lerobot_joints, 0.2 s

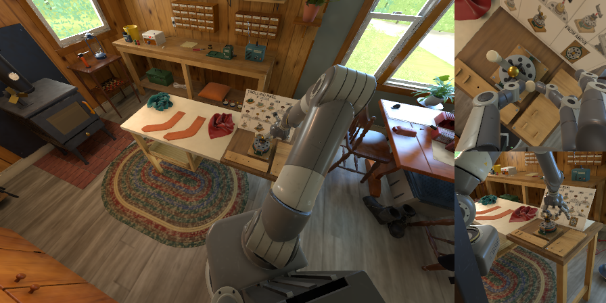R joints 46 40 13 104 13 22 30, 609 -321 146, 40 0 -92, 0 -100 0, 15, tips 0 -20 175, 30 95 176, 0 18 177, -30 95 176. Torso joints 865. Base. Camera 11 137 895, 59 -16 -79, -26 -97 0
{"j1.pos": 46.1, "j2.pos": 40.5, "j3.pos": 12.6, "j4.pos": 103.5, "j5.pos": 13.3, "j6.pos": 21.9, "j7.pos": 29.7, "grip.pos": 10, "thumb_x.pos": 0.0, "thumb_y.pos": -20.4, "thumb_z.pos": 174.7, "index_x.pos": 30.3, "index_y.pos": 94.8, "index_z.pos": 176.1, "middle_x.pos": 0.0, "middle_y.pos": 18.2, "middle_z.pos": 176.8, "ring_x.pos": -30.3, "ring_y.pos": 94.6, "ring_z.pos": 176.3, "t1.pos": 865.1, "forward.pos": 0.0, "left.pos": 0.0, "turn_left.pos": 0.0}

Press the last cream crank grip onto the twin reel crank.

{"j1.pos": 45.7, "j2.pos": 40.0, "j3.pos": 12.2, "j4.pos": 103.6, "j5.pos": 13.1, "j6.pos": 22.6, "j7.pos": 30.0, "grip.pos": 0, "thumb_x.pos": 0.0, "thumb_y.pos": -2.3, "thumb_z.pos": 167.1, "index_x.pos": 30.3, "index_y.pos": 94.7, "index_z.pos": 176.1, "middle_x.pos": 0.0, "middle_y.pos": -9.6, "middle_z.pos": 164.1, "ring_x.pos": -30.3, "ring_y.pos": 94.7, "ring_z.pos": 176.2, "t1.pos": 864.9, "forward.pos": 0.1, "left.pos": 0.0, "turn_left.pos": 0.0}
